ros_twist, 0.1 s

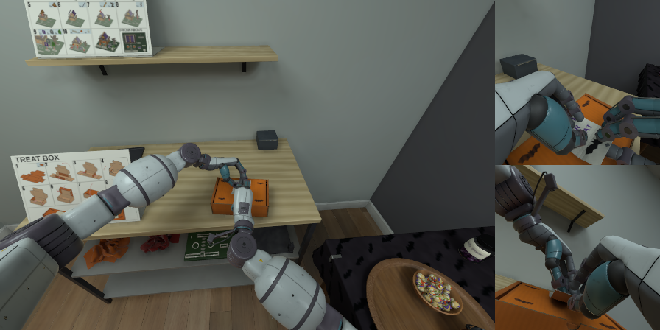R 656 19 114, 84 3 -54, 53 -19 82, 11, tips 21 37 154, 29 68 154, 6 70 153. L 718 22 100, -34 -50 -80, -75 65 -9, 14, tips 22 -39 153, 30 -76 155, 6 -71 153. Base. Camera 128 -1 706, 76 -1 -65, -1 -100 0

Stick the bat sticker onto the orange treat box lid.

right_twist: {linear: {x: -0.046, y: 0.001, z: 0.004}, angular: {x: 0.00, y: 0.00, z: 0.00}}
right_gripper: {position: 0.020}
right_thumb: {thumb_x: 0.000, thumb_y: 0.000, thumb_z: 0.000}
right_index: {index_x: 0.000, index_y: 0.000, index_z: 0.000}
right_middle: {middle_x: 0.000, middle_y: 0.000, middle_z: 0.000}
left_twist: {linear: {x: 0.002, y: 0.004, z: 0.006}, angular: {x: 0.01, y: -0.03, z: -0.03}}
left_gripper: {position: 0.020}
left_thumb: {thumb_x: 0.000, thumb_y: 0.000, thumb_z: 0.000}
left_index: {index_x: 0.000, index_y: 0.000, index_z: 0.000}
left_middle: {middle_x: 0.000, middle_y: 0.000, middle_z: 0.000}
cmd_vel: {linear: {x: 0.000, y: 0.000}, angular: {z: 0.00}}
